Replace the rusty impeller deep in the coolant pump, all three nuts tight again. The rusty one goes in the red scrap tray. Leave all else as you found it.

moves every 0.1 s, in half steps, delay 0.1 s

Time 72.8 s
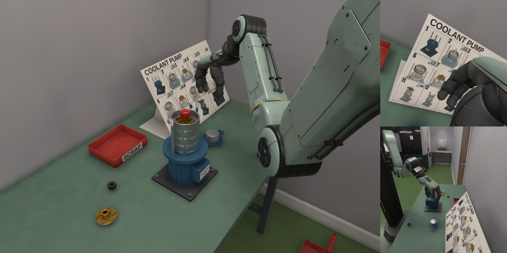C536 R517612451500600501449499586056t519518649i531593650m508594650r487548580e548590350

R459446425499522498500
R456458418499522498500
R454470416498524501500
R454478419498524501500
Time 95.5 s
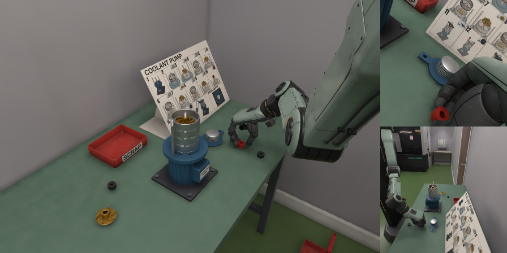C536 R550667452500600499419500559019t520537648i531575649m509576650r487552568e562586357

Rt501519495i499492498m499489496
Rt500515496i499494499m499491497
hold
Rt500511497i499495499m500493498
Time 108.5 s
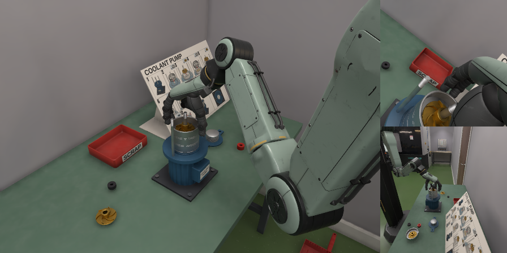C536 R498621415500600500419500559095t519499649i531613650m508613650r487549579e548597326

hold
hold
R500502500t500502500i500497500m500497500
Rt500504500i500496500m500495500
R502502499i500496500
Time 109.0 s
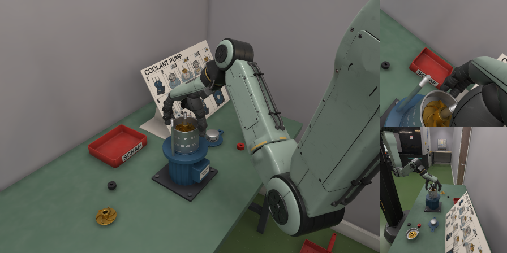C536 R498621415500600500419500559094t519499649i531612650m508613650r487549579e548597326

Rt500503500i500496500m500495500
Rt500503500i500496500m500495500
Rt500503500i500496500m500495500
Rt500503500i500501500m500501500
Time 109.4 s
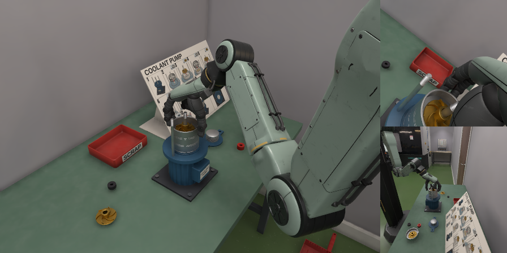C536 R498622415500600500419500559083t519504649i531607650m508607650r487549579e548597325

Rt500503500m500501500
Rt500503500
R500498500t500503500
R500496500t500504500
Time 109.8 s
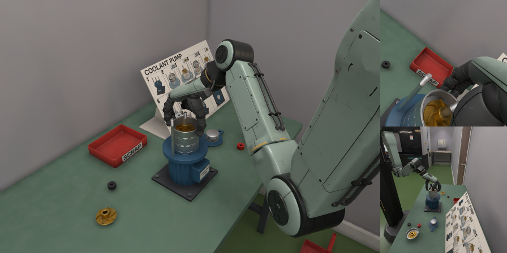C536 R498622415500600500419500559082t519507649i531608650m508607650r487549579e548597325

R498492501t501508500i499496500m500496499r500500499
R498486501t501517499i499491500m500491499r500500496
R500478500t501526498i499487500m500487498
R500466500r500500496
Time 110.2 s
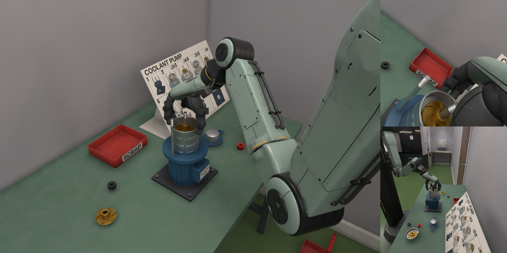C536 R498620415500600500419500559078t520509649i531606650m508607650r487549578e548597326

R500454500t501526497i499486499m500485498r500500497
R500438500r500500497
R500434500r500501497
R500440500t501527497i499487500r500501497
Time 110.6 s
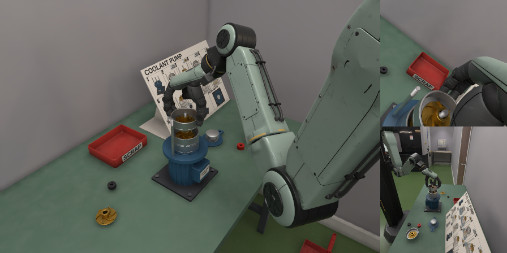C536 R498611415500600500419500559077t519510649i531605650m508606650r487549573e547596330

R500454500
R500472500r500501497
hold
hold
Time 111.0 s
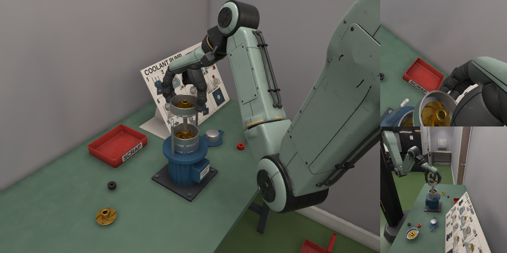C536 R498601415500600500419500559077t519510649i531605650m508605650r487550569e545595335

Rr500501498
R503496500
R511486504
R525476509
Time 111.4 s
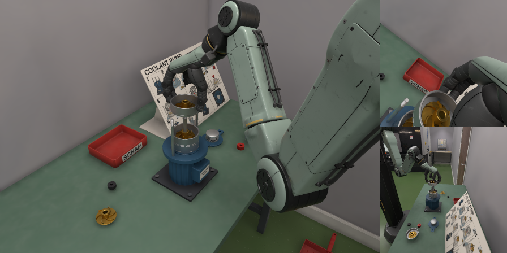C536 R499601415500600500419500559077t519510649i531605650m508605650r487551567e545595335

R546484517
R564498523
R578512528
R583520531
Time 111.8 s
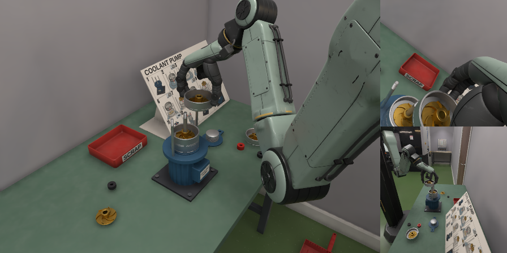C536 R510599420500600500419500558077t519510649i531605650m508605650r487551567e548594338

R583534531
R579548529
R570560524
R560568521
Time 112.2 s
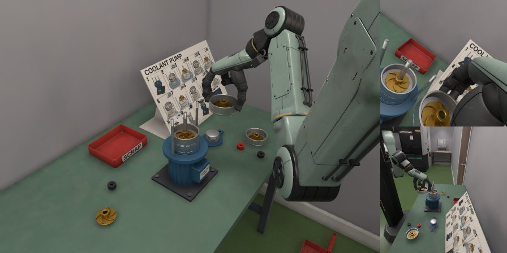C536 R528609426499600500419500558077t519510649i531605650m508605650r487551567e553594339

R549578517
R541584513
R531588511
R525590509
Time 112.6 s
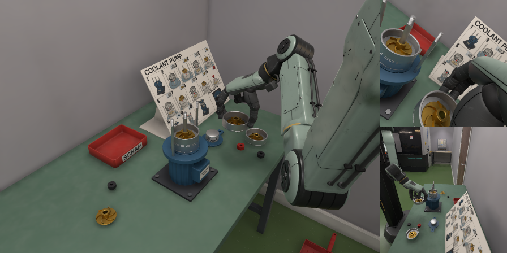C536 R540630431500600499419500558077t519510649i531605650m508605650r487551567e556595335

R517592505
R512594503
R507590502
R503582500
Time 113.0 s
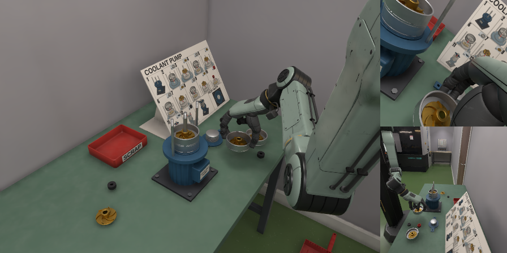C536 R543649432500600499419500559077t519510649i531605650m508605650r487551567e557596334

R500568500
R500554500
R499536498
R499524498
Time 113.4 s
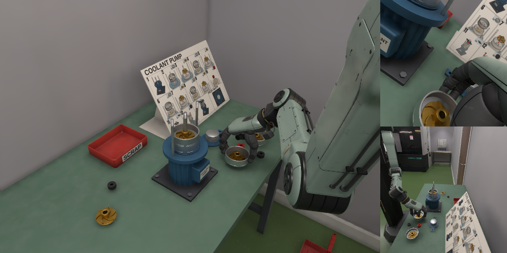C536 R544664432500600499419500559077t519510649i531605650m508605650r487551567e557595334

R497510500
hold
hold
R500498500
R500502500t501520498i499490500m500490499
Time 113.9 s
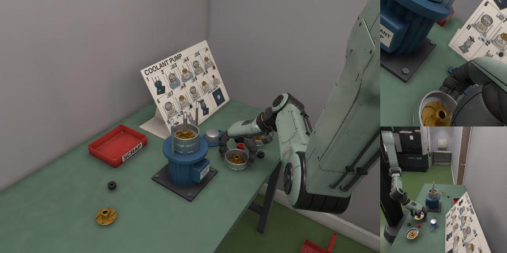C536 R543666432500600500419500559077t519509649i531605650m508605650r487551567e557595334

Rt500507500i500497500m500496500
Rt500499500i500501500m500501500
hold
R502502499i500501500m500501500
Rt500499500i500501500m500501500
R500500500t500498500i500503500m500503500
R499484498t500492500i499507500m500507500r500499504
R499466498t500492500i499507500m500508500r500499506
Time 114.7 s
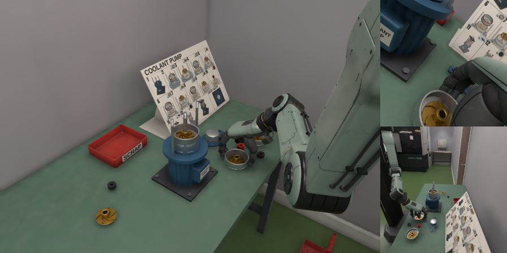C536 R543666432500600500419500559084t519506649i532609650m508609650r487551567e557595334

R500448500t500494500i499503500m500504500r500499508
R498432501m500499500r500499507
R497416500m500498500r500499506
R493404498r500499504
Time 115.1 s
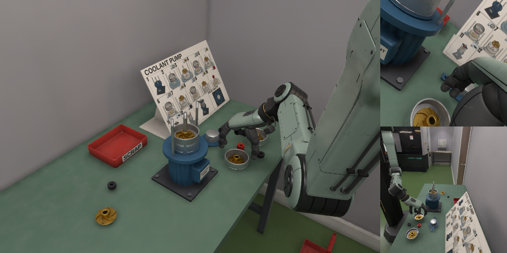C536 R543653432500600500419500559096t519499649i531613650m508614650r487550576e556596333

R489400496
R483398495r500499501
R477398493
R471400490
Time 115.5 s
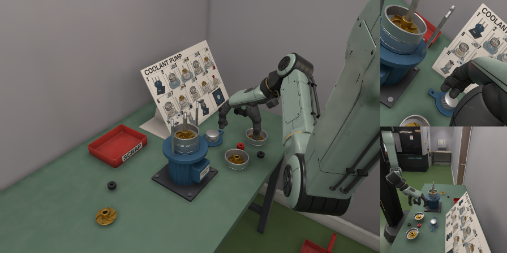C536 R541633431500600501419500559096t519499649i531613650m508613650r487549579e556596334

R463406486
R454410483
R441418480
R430428476
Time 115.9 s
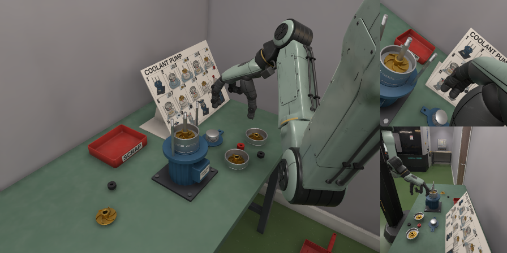C536 R531610427501600501419500559096t519499649i531613650m508613650r487548579e554594339

R419444472
R412458470
R407472466
R409492465
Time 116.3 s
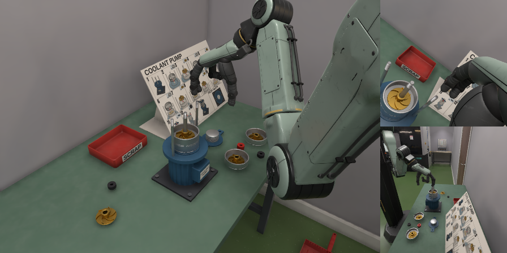C536 R513598421501600500419501559096t519499649i531613650m508613650r487548579e548594340

R428530473
R452566482
R477588490
R495594497
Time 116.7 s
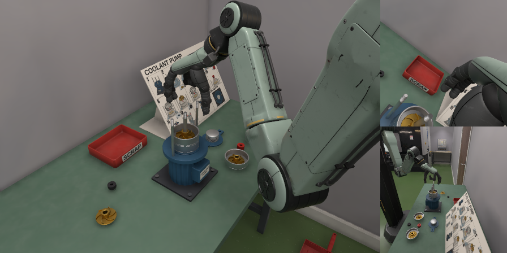C536 R499607415501600500419501559095t519499649i531613650m508613650r487548579e546596331

R503586500
R503572500
R503554500
R503536500
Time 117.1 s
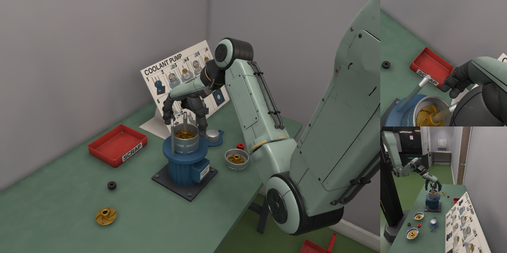C536 R498623415500600499419501558095t519499649i531613650m508613650r487548579e548597325

R500518500
R500506500
hold
hold
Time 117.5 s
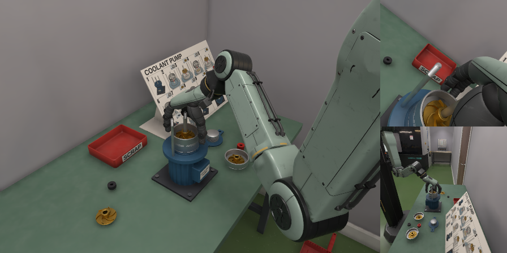C536 R498628415500600500419500559095t519499649i531613650m508613650r487548579e549598323

R500500500t500502500i500498500m500498500
R500502500t500505500i500494500m500495500
Rm500495500
Rt500505500i500494500m500495500
Rt500504500i500494500m500495500
Rt500504500i500494500m500495500
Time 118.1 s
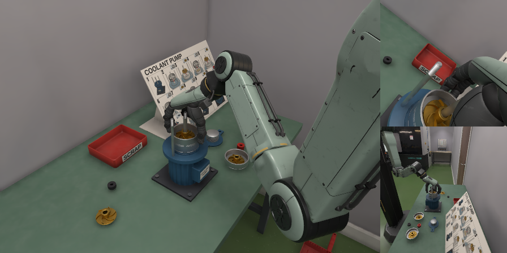C536 R498628415500600500419500559085t519504649i530607650m508608650r487548579e549598323

Rt500504500i500499500m501500500
Rt500501500i500499500m500499500
Rt500510500i500494500m500495499r500500499
Rt501519499i499488500m499489499r500500496
R500496500t501526498i499485500m500486498
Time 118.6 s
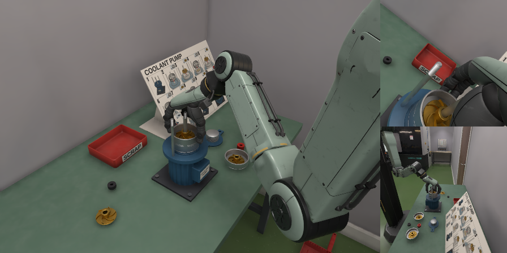C536 R498628415500600500419500559078t519508649i531605650m508605649r487548578e549598323

R500490500r500500496
R500484500t502527498i499484500m500486499r500500497
R500478500i499484499m500486498r500500497
R500468500r500501497
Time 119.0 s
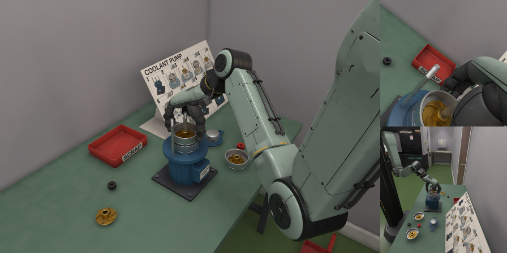C536 R498626415500600500419500559077t520508649i531604650m508604650r487548573e549597324

R500456500r500501497
R500440500
R500432500i499486499r500501497
R500430500
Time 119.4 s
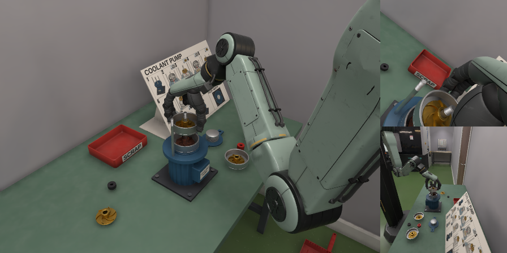C536 R498616415500600500419500559077t520507649i531603650m508603650r487549571e548597327

R500432500
R500444500r500502498
R500456500
R500474500
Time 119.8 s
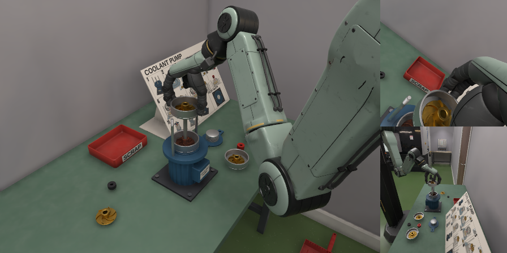C536 R498602415500600500419500559077t520508649i531603650m508603650r487552567e545595335

hold
hold
R484486500
R466476499
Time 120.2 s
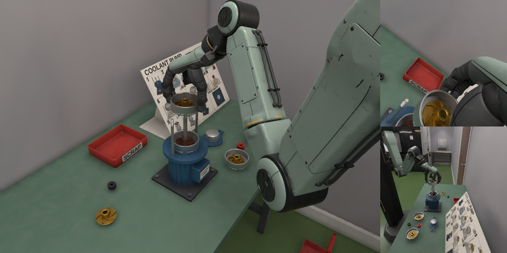C536 R498601415500600500419500559077t520507649i531603650m508603650r487552567e545595335

R444482501
R424494501
R408500499
R399502498
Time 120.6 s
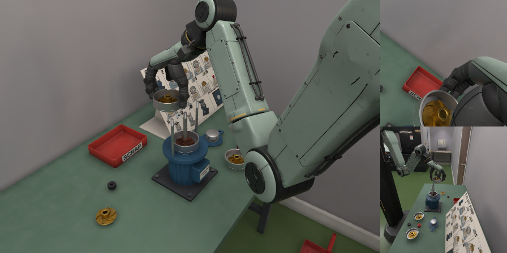C536 R481599416501600499419501559077t520508649i531603650m508603650r487552567e538593340

R398506499
R398512499
R398520499
R400524500
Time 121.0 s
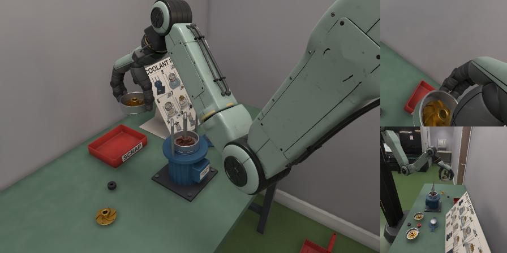C536 R458602416501600499419501559077t520508649i531603650m508603650r487552567e528590343

R402532498
R403538500
R410548499
R416556500
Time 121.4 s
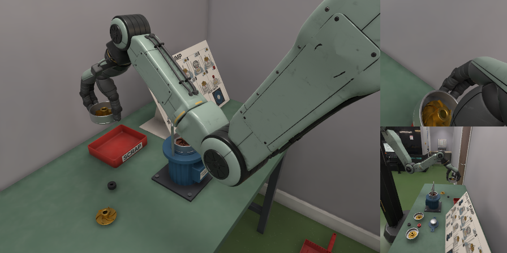C536 R439610416501600499419502558077t520508649i531603650m508603650r487552567e521587345

R424566501
R432574501
R443582499
R454588500
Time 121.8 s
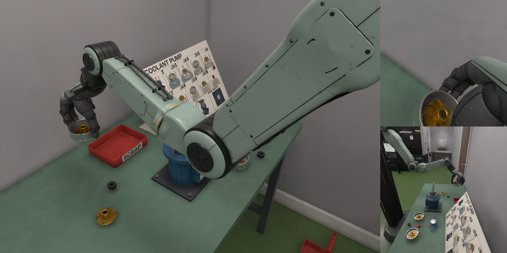C536 R422626416501600499419502558077t520508649i532603650m508603650r487552567e513583346

R463592501
R473594501
R483592501
R490588500
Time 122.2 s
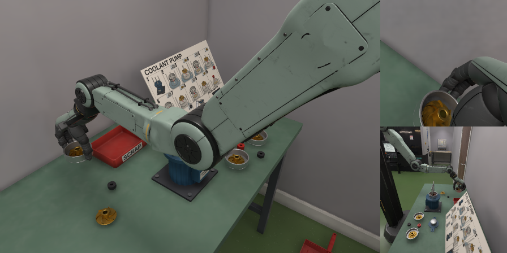C536 R414650416501600499419502558077t520508649i532603650m508603650r487552567e507579348

R496576501
R501564502
R501546502
R501530502
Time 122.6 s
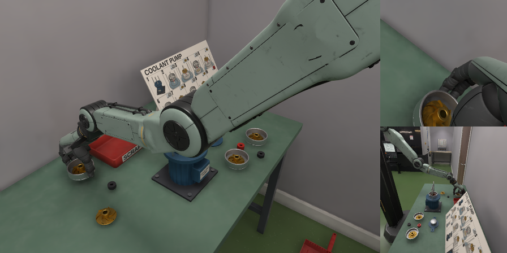C536 R413665416501600499419501558077t520508649i532603650m508603650r487552567e503576351

R503514500
Rt503528497i497485499
hold
hold
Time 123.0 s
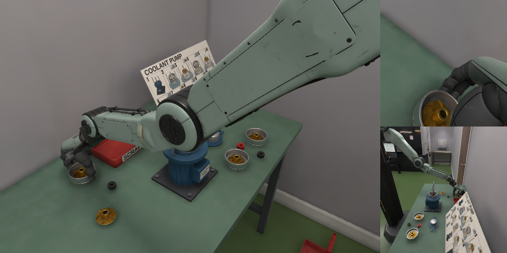C536 R414667416500600500419500559077t520507649i531603650m508603649r487552567e501574352

Rt502523499i499488500m500490499
R500502500t500509500i500496500m500496500
Rt499500500i501500500m500501500
Rt499500500i500501500
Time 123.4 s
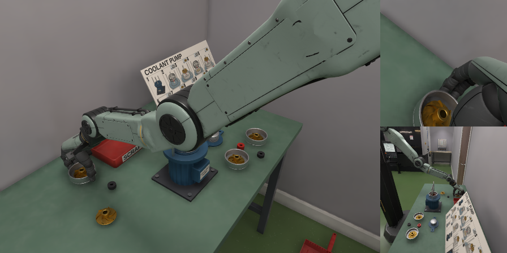C536 R414667416500600500419500559079t521506649i531604650m508604650r487552567e501573353

Rt500499500m500501500
R500500500i499501500m500501500
R500482500t500498500i500503500m500503500
R500464500t500495500i500507500m500506500r500499503
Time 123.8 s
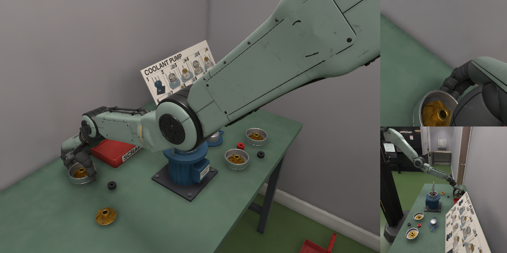C536 R413667416500600500419500559082t520504649i531605650m508605650r487552567e501573353

R500452500t499492500i500508500m500508500r500498506
R502452499t499495500r500499506
R502468499t499499500r500499507
Rr500499506
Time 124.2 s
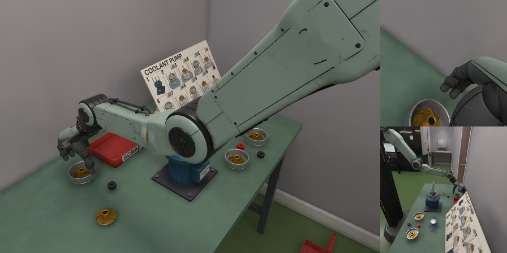C536 R414657415500600500419500559097t520498649i531613650m508613650r487550574e505578349

Rr500498505
Rr500499503
hold
Rr500500501
Ri499500500m500499500
Rt500498500i497504500m499486499
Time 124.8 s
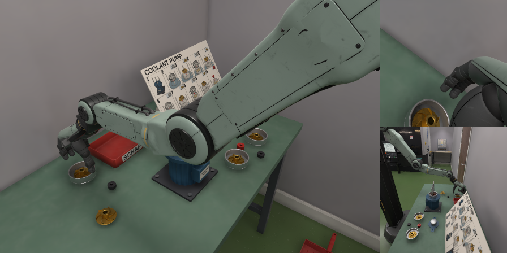C536 R414657416500600500419500559096t519499649i531613650m508613650r487549579e505578349

Rt500493500i493508500m499454479
Rt500490499i492510499m499445456
Rt500491499i492507499m501460448
Ri497503499m501483466
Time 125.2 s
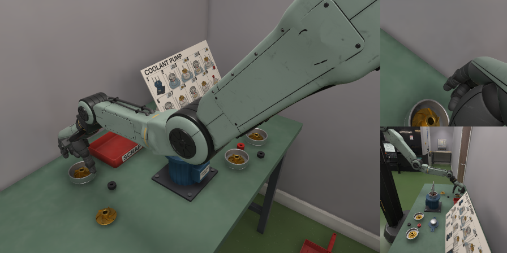C536 R414657416500600500419500559083t519490648i523624649m506561618r487548580e505578349

Ri497501499
Rm500498492
hold
R501494502t501507501i500498500
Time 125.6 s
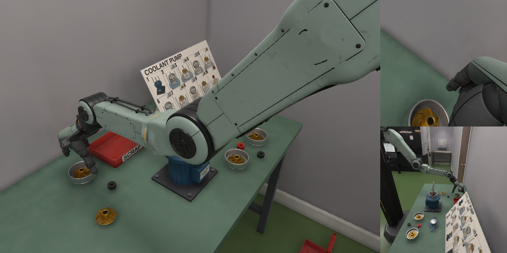C536 R414657416500600500419500559081t519487647i520622649m508553592r487548580e505578349

R501480502500502500500t500510501i500496500
R503462500501504502500t500512501i500493500
R504444499t500511500i500494499
R509430498500504500500t500511500i500495499
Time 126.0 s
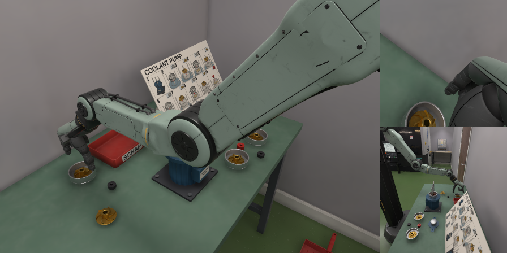C536 R414651416499600501420499560065t519498649i519613651m507553590r487548580e508580347

R516414500500504500500t500511500i500494499
R524406499500504500500t500511500i500492500
R534402501500504500500t500512500i500490500
R546408500499504498500t500510500i500490500
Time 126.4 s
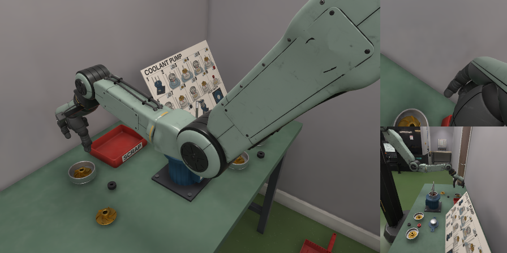C536 R417634416498600501422498562050t520510649i520606650m507553590r487548580e511583345

R557414501499504498500t500510500i500489500
R567422501t500509500i500489500
R577430500499502498500t500509500i500489500
R585438501499504498500t500509500i500489500
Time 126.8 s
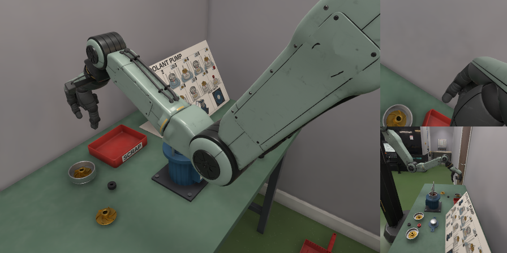C536 R431612416498600502424497564029t520524649i520591650m507552590r487548580e519587343

R590448501499504498500t500501500i500495500
R597458500499504498500t501506499i501491499m500500499r500500499
R600466500499504498500t500499500i500497500m501500500r500500501
R602474501499504498500t500503500i500496500r500500501
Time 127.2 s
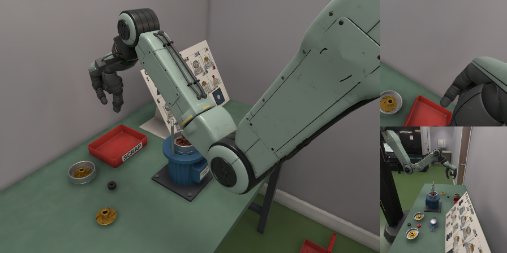C536 R449602416497600503426496567020t520529649i520584650m508552589r487548579e525590342

R602482501499504498500i500498500m500500501r500500501
R605486501499504498500t501512498i502488497m500500498r500500497
R605492501499504498500t500501500i500499500m499500500r500500499
R605498501i499503500
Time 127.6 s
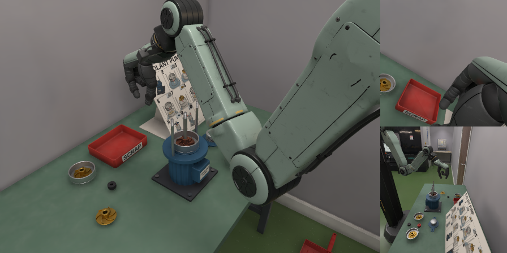C536 R472597416497600503428496569012t520533648i521577650m508552589r487548580e535593338

R605508501499504498500t499496501i499506501
R592528501m500500501r500500501
R561562500499502498500
R531590501
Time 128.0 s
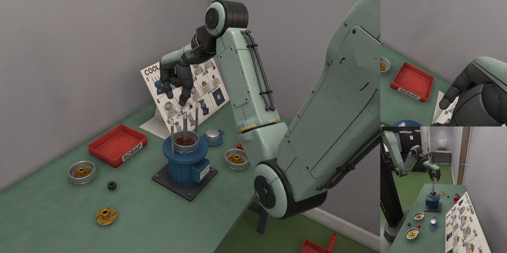C536 R496601416496600503430495571014t520533649i521579650m508552590r487548579e546596329

R510600500500502497500
R503596500502502499500
R500584500
R500568500
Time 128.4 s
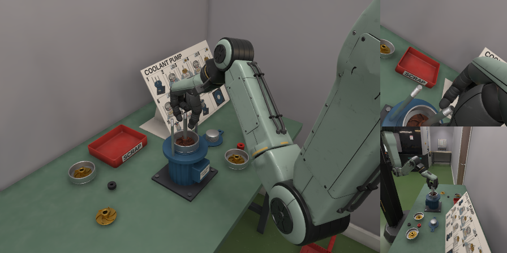C536 R498620416497600503430496572014t520533649i521579650m508552590r487548580e549598321

R499550498
R499534498
R499516498
R499504498
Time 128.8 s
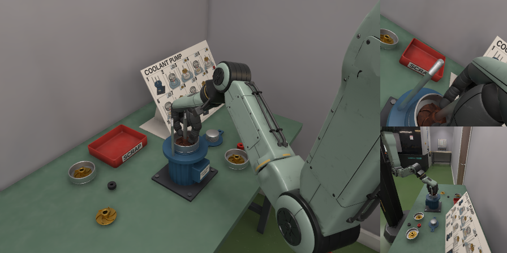C536 R498631416497600503430496572014t520533649i521579650m508552590r487548580e550598317

hold
hold
R498502497t500503500i500499500
R499504496t500506500i500497500
hold
